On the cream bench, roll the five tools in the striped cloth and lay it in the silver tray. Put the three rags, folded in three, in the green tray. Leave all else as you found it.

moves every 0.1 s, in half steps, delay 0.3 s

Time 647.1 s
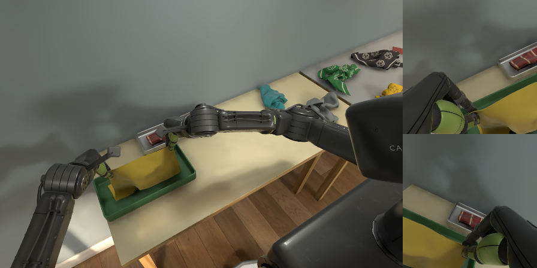C548 R475649370474596495452491587000t512540626i517552626m506545562r490543556l478542551e572626371 L434648345518596522553509416000t515462625i517449625m506455563r490457556l478459551e440614238

hold
hold
hold
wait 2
R501498503 L502498501500498500500
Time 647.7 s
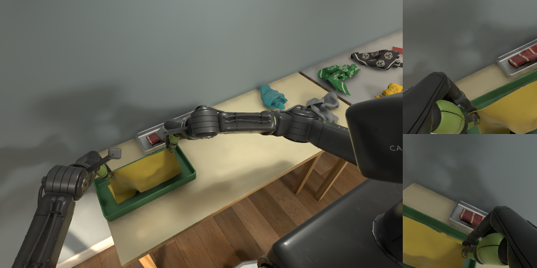C548 R475650369474596495451492587000t512540626i517552626m506545562r490543556l478542551e572627371 L434649345518596521553508416000t515462625i517449625m506455563r490457556l478459551e440615238

R498498508498498499500 L499498502498496499500
R494498511498496499500 L499498504497496501500
R491498514498494499500 L498500508497496501500
R490500518498492499500 L495502509496494501500
R489502522499492497500 L493502510496494501500
R487502521499494497500 L493502515497496501500
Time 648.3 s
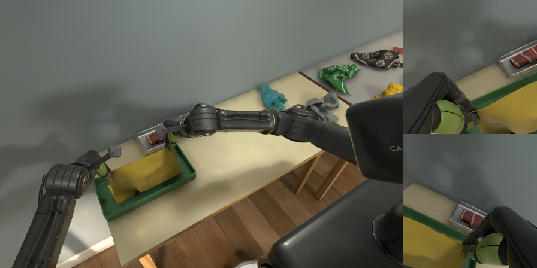C548 R474650371475596493449493586000t512540626i517552626m506545562r490543556l478542551e572626371 L433649345517596520555508417000t515462625i517449625m506455563r490457556l478459551e439615239

R487504521 L493502517498498499500
R489506522497498497500 L493506517496500499500
R489506522 L490508518496500501500
R490508520497500497500 L491508520496500501500e499502529
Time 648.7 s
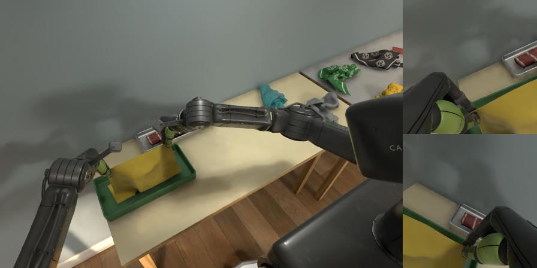C548 R471651375477597491445495583000t512541626i517552626m506545562r490543556l478542551e571625371 L431650348517597519558506419000t515462625i517449625m506455563r490457556l478459551e439616243

R489510522497500497500 L489508522496500499500
R491512520 L489510522496500499500
R492512518498498499500 L489512522
R492514518e486486498 L491514520
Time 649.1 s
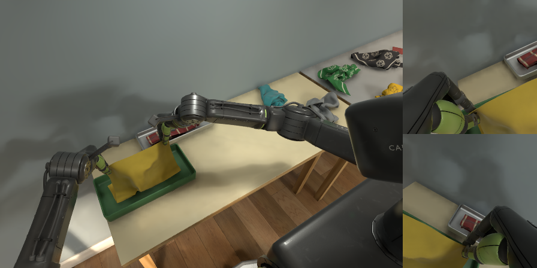C548 R468653379479597489444497583000t512541626i517552626m506545562r490543556l478542551e568623369 L429652352517597516558503419000t515462625i517449625m506455563r490457556l478459551e439618249

R490514518503500499500e486480498 L492514518499500502500
R493514515506502502500e490492497 L493514515501500504500
R494514513507502504500e497500497 L495516515505500506500
R496516511507502504500e496498499 L494516511506498506500
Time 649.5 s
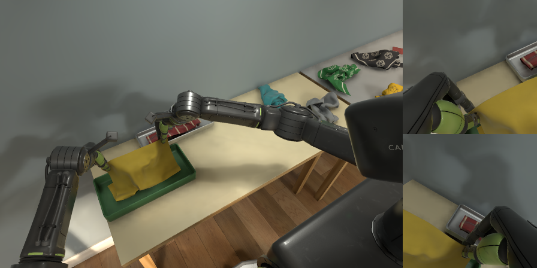C548 R466657385481597487443500582000t512541626i517552626m506545562r490543556l478542551e566622368 L426656357518597513558500418000t515462625i517449625m506455563r490457556l478459551e440619255

R497514510508502502500e496494499 L498512508506498506500
R498510506508502502500e496494499 L500508506506498506500
R499504502505502504500e498496499 L501506504
R501500503e498496499
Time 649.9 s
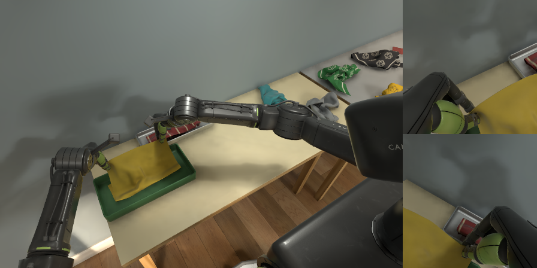C548 R463660388480598491444496583000t512541626i517552626m506545562r490543556l478542551e565620368 L424660360515598516558504419000t515462625i517449625m506455563r490457556l478459551e440621257

L502498501502500501500
hold
L503496499
hold
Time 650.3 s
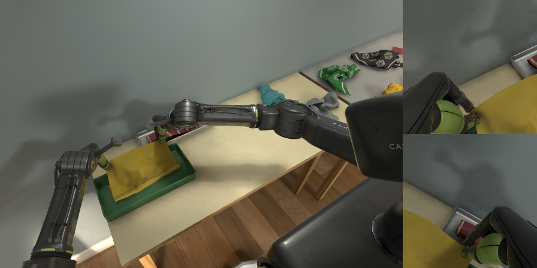C548 R463662389478597495445492583000t512541626i517552626m506545562r490543556l478542551e565619369 L423662362512598518559508419000t515462625i517449625m506455563r490457556l478459551e441622257

hold
R503500499502500501500 L503500499499500502500
R505502497e499496502 L504502499501500503500
R505504497504502501500e501496503 L506504500503500503500
R504506499505502504500 L505506497505498504500
